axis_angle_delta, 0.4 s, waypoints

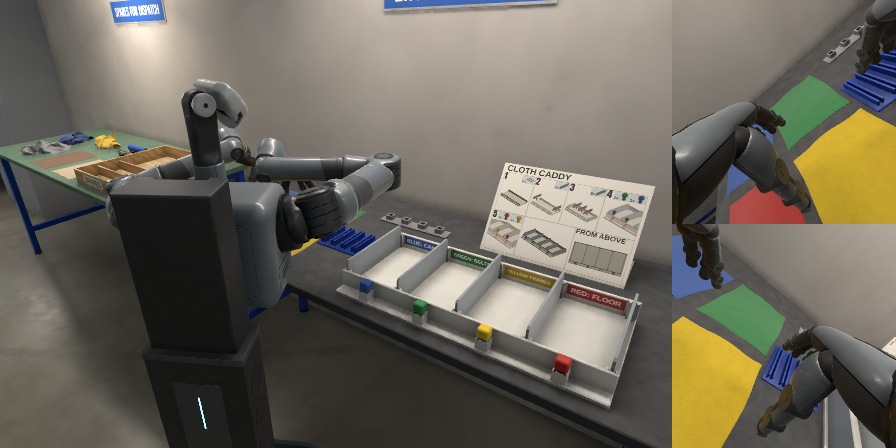R 534 -51 180, 0 -1 -100, 84 -54 0, 96, tips 17 -13 122, 29 106 123, 6 107 125, -18 107 121. L 644 96 184, 0 -1 -100, -83 56 0, 96, tips 17 13 122, 29 -106 123, 6 -107 125, -18 -107 121. Base. Camera -780 -402 728, 89 15 -43, 15 -99 -4

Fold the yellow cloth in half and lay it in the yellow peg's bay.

right position: 0.0 -0.2 -0.1; rotation: 0.99 -0.06 0.08 0.1; thumb: 0.0 0.1 0.0; index: 0.0 0.0 0.1; middle: 0.0 0.0 0.0; ring: 0.0 0.0 0.0
left position: 0.0 -0.1 0.0; rotation: 0.55 0.24 -0.80 0.7; thumb: 0.0 0.0 0.0; index: 0.0 0.1 0.0; middle: 0.0 0.0 0.0; ring: 0.0 0.0 0.0
base: -1.2 0.0 4.6
